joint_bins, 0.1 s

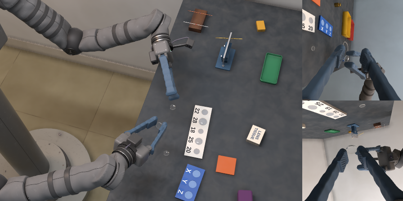R joints 50 12 -42 68 110 -67 -39, 666 93 956, 18 91 -37, -98 19 0, 20. L joints 27 8 16 89 101 -97 -132, 667 201 982, 56 -80 -20, -5 -28 96, 32. Camera 965 -454 2169, -25 44 -86, 91 42 -5

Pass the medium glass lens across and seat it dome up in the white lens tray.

125 121 137 121 137 129 112 31 128 125 131 123 135 131 128 67
